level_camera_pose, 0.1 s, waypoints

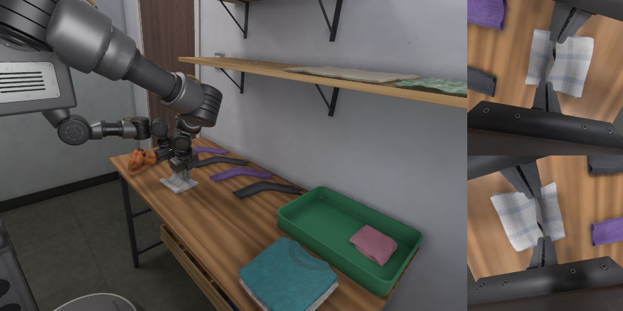R -176 536 931, 2 97 26, 71 -19 68, 2. L -240 538 999, 26 97 0, -71 20 -68, 2. Base. Camera 585, 2 41 91, 100 -5 0
R456634483502597526571481568002 L440634500526597500429520432002 B500500500

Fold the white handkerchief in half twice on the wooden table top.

R458636484498598522572486568000 L442636501522598497429514431000
